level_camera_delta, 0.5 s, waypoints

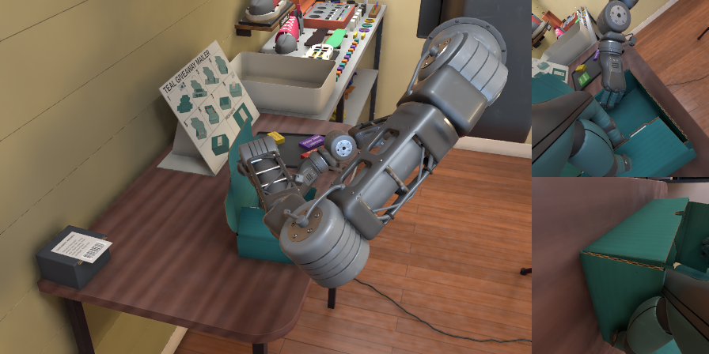R 11 871 1272, -76 55 33, -29 17 -94, 4, tips 16 39 123, 20 59 124, 4 58 125, -13 56 121. L 0 772 1053, -9 99 -6, -22 -8 -97, 1, tips 15 -37 124, 19 -53 126, 4 -54 126, -12 -55 123. Base. Camera 1741, -1 54 84, 100 2 0

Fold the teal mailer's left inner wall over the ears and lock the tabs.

R500505498502502503496t503528486i500486495m500491496r500497499 L479471441532498500551t500524499i501474499m500474500r501475499 B500500500
